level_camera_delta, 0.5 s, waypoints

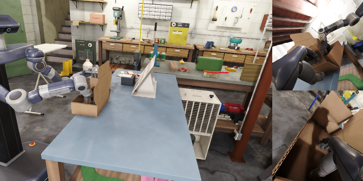R -252 558 1009, 7 100 0, 22 -1 97, 86, tips 13 -3 125, 21 100 125, 3 97 125, -13 100 121, -28 99 105. L -286 502 1260, 15 67 -72, -14 74 66, 38, tips 15 -20 124, 21 -72 125, 4 -74 125, -12 -74 121, -27 -76 109. Base. Camera 575, 3 38 92, 100 -7 0

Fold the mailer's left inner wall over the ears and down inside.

R499515497500500502504t503499500i500500500m502504500r500500500l499500500 L499492453494516499501t500500500i501498500m500500500l500500500 B500500500
